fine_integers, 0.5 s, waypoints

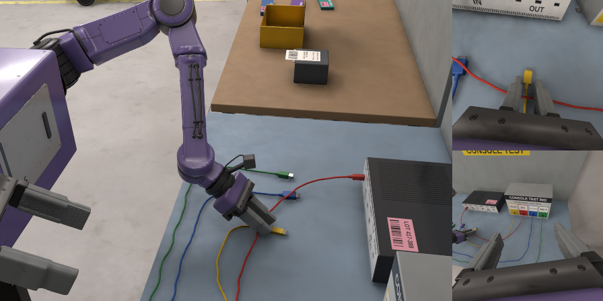R 369 -347 1261, 85 17 -50, 26 -96 11, 94. L 556 116 879, 75 -14 -64, -19 -98 0, 25. Base. Camera 590 -698 1647, -12 81 -57, 99 14 -1
36907,-34684,126104,-26554,-4369,-15600,9400,55581,11589,87933,27653,-2642,12906,2485,0,0,0

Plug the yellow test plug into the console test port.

36955,-34710,126067,-26558,-4365,-15594,9400,57220,11292,87786,27619,-2753,12886,2484,-5,0,0
